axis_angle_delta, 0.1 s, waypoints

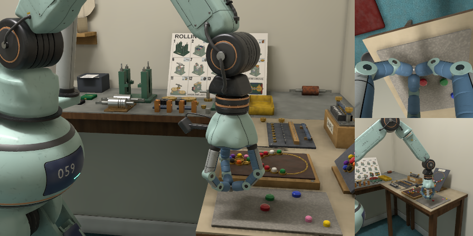R 485 -81 40, 0 0 -100, 51 86 0, 6, tips 0 -11 132, 9 6 133, -10 6 133. Camera 682 -789 367, -38 89 -25, 92 39 -1

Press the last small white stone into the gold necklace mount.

position: -0.5 5.0 0.3; rotation: 0.04 0.02 1.00 6.5; gripper: 0.0; thumb: 0.0 0.6 -0.4; index: -0.8 -0.5 -0.6; middle: 0.9 -0.5 -0.6
